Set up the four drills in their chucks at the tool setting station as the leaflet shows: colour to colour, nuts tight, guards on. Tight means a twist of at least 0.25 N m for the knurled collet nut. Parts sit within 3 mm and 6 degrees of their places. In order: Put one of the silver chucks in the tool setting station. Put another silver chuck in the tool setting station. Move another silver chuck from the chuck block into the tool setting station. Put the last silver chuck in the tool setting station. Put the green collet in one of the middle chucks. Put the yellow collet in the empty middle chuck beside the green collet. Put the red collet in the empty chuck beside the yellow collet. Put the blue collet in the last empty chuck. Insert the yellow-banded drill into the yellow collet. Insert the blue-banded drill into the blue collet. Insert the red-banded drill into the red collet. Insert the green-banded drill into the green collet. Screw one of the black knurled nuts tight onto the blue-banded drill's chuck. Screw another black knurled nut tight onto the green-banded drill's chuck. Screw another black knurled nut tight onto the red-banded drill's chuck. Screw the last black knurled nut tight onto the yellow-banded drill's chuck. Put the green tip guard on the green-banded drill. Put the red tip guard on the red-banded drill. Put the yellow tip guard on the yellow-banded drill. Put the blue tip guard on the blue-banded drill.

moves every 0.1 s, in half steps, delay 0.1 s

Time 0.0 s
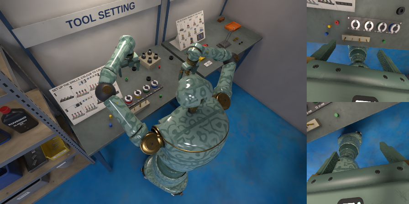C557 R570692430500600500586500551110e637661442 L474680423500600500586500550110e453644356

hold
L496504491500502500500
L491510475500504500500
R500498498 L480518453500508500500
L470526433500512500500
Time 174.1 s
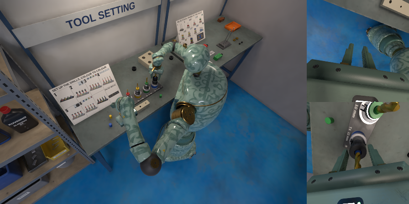C557 R521738466500600500405500530052e557699526 L475709346500600500573500569024e507673283

R502498500500394500500
R502498500502394500500
R500500500502394500500
R500500500500394500500
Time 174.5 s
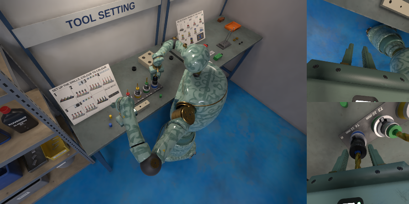C557 R521738466499600501410500457052e557693527 L475709346500600500573500569024e507673283

R500498502500394500500
R502498502500394500500
R502498500500394500500
R500498500500394500500
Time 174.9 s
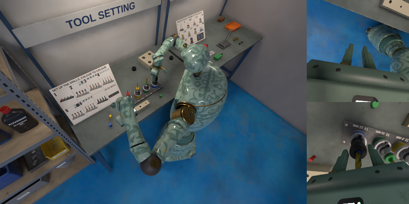C557 R521738466499600500469500405052e557687528 L475709346500600500573500569024e507673283

R500500500502394500500
R500500500502394500500
R502498500500394500500
R500498500500394500500
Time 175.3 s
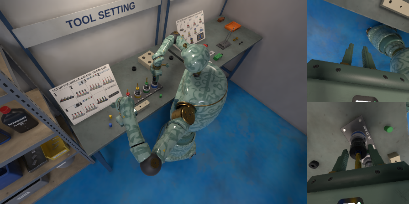C557 R520738466499600501548501412052e557681528 L475709346500600500573500569024e507673283

R500498500500394500500
R500498500500394500500
R500500500502394500500
R502500500502394500500
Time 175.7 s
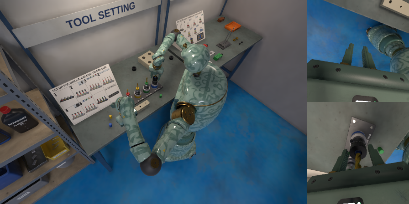C557 R520738466499600500597501475052e557677528 L475709346500600500573500569024e507673283

R502498502502394498500
R502498502500398498500
R500500500500418500500
R500500500500444500500
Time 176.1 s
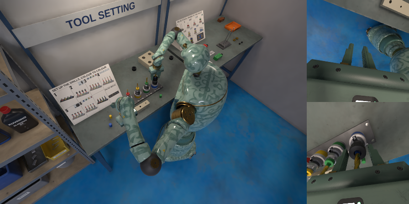C557 R521738466500600500585501552052e557672527 L475709346500600500573500569024e507673283

R500498500500472500500
R500498500500492500460
R502500500500498500460
R502500500500500500460
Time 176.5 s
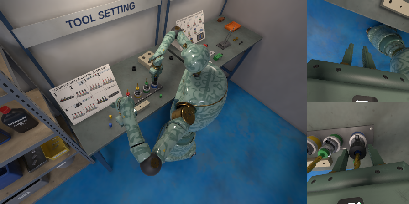C557 R520738466499600500568501573050e557671527 L475709346500600500573500569024e507673283

R502500500500502500490
R502500500500502500490
R502500500500500500490
hold
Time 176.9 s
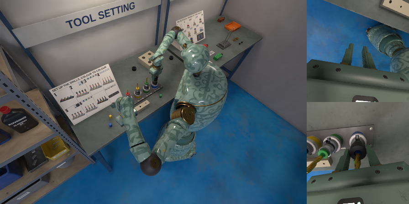C557 R520738466499600500568501573041e557671527 L475709346500600500573500569024e507673283

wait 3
R502500500500546500500
R502500500500592500500
R502500500498606500500
R502500500498606500500
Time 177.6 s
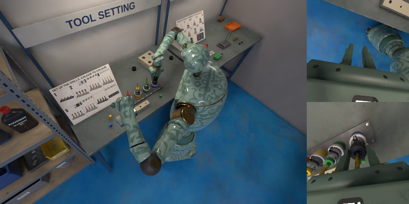C557 R520738466500600500593500536041e557672527 L475709346500600500573500569024e507673283

R502500500500606502500
R500500500500608502500
R500500500498608502500
R500500500498608502500
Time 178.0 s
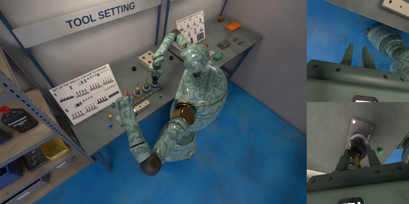C557 R521738466500600500590500457041e557677528 L475709346500600500573500569024e507673283

R500500500500608502500
R500500500500608502500
R498500500500606502500
R498500500500606502500
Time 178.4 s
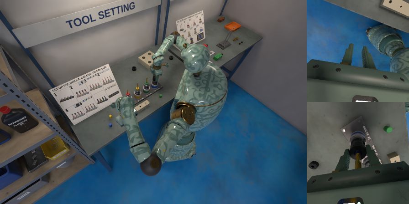C557 R521738466500600500529500404041e557683528 L475709346500600500573500569024e507673283

R500500498500608502500
R500500498500608502500
R500500500500606502500
R500500500500602500500
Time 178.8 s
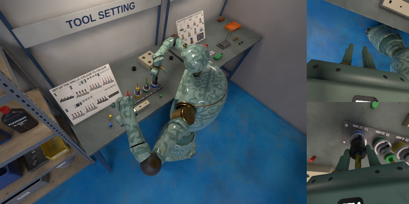C557 R521738466499600500450500413041e557688528 L475709346500600500573500569024e507673283

R500500500498584500500
R500500500498558500500
R502500500500536500500
R502500500500522500500
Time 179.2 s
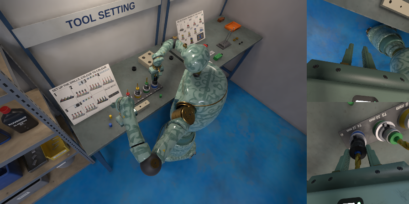C557 R520738466500600501412500453041e557693527 L475709346500600500573500569024e507673283

R502500500500516500500
R502500500498516500500
R502500500498516500500
R502500500500516500500
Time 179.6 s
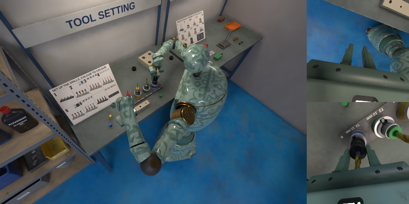C557 R520738466500600500406500466041e557694527 L475709346500600500573500569024e507673283

R502500500500516500500
R502500500498516500500
R502500500500516500500
R502500500500516500500
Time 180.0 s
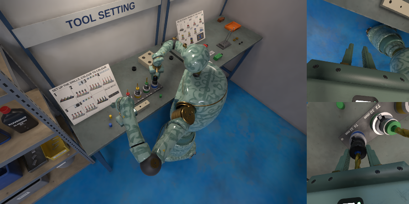C557 R520738466500600500403500477041e557695527 L475709346500600500573500569024e507673283

R502500502500516500500
R502500502498514500500
R502500500500516500500
R502500500500516500500
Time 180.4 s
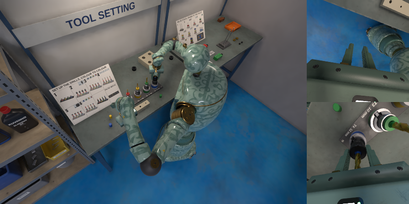C557 R520738466500600500401500489041e557696527 L475709346500600500573500569024e507673283

R502500500500516500500
R502500500500516500500
R502500502500516500500
R502500502500516500500
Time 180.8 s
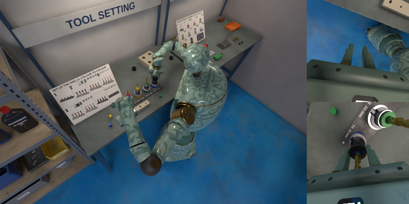C557 R520738466500600501400500501041e556697526 L475709346500600500573500569024e507673283

R502500500500518500500
R502500500500518500500
R502500500500512500500
R502500500500508500500
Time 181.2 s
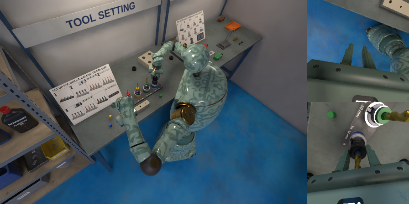C557 R520738466500600501401500512041e556698526 L475709346500600500573500569024e507673283

R502500502500508500500
R502500502500508500500
R502500500500508500500
R502500500500508500500
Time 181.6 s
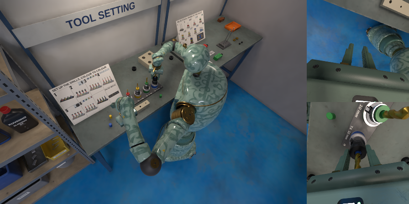C557 R520738466500600501401500516042e556698526 L475709346500600500573500569024e507673283

R502500500500506500500
R502500500500506500500
R502500502500508500500
R502500502500508500500
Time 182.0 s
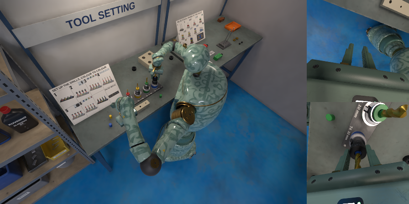C557 R520738466500600500402500520041e556698526 L475709346500600500573500569024e507673283

R502500500500506500500
R502500500500508500500
R502500500500512500500
R502500500500516500500
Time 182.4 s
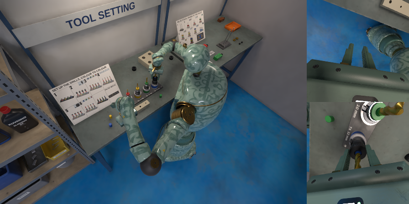C557 R520738466500600500403500525041e556699526 L475709346500600500573500569024e507673283

R504500499500516500500
R504500499500516500500
R502500502500516500500
R502500500500516500500
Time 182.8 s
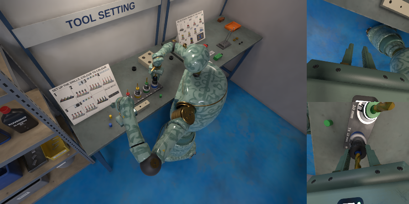C557 R520738466499600500407499537040e556700526 L475709346500600500573500569024e507673283

R502500500500518500500
R502500500500518500500
R502500500498514500500
R502500500500494500500
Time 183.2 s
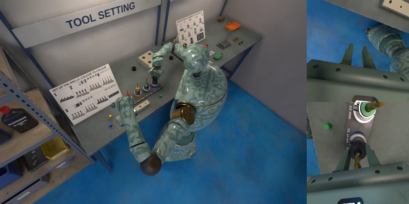C557 R520738466500600501411499546040e556700525 L475709346500600500573500569024e507673283

hold
hold
hold
hold
R500498500500500500516
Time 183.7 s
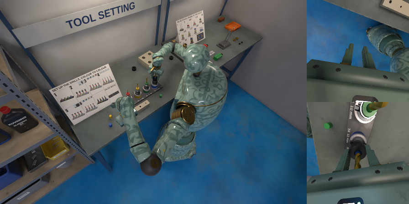C557 R520738466500600500410500543040e556700525 L475709346500600500573500569024e507673283

hold
hold
hold
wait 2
R502484500
